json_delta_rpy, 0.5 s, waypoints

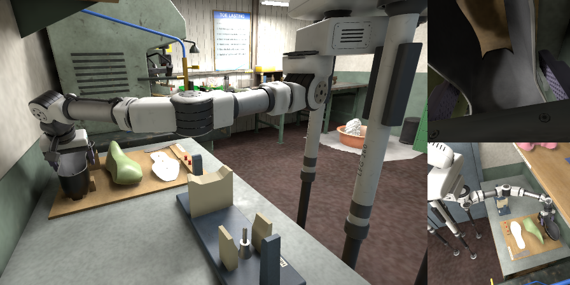R 954 -3 81, 18 -43 -88, 92 39 0, 88. Base. Camera 527 656 366, -3 -94 -34, -100 4 -3

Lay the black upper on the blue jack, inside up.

{"arm": {"position": {"x": -0.2, "y": 0.0, "z": 0.2}, "rotation": {"roll": 0.5, "pitch": 0.1, "yaw": -0.1}, "grip": 0.61}, "base": {"forward": 0.8, "left": 0.3, "turn_left": 0.0}}
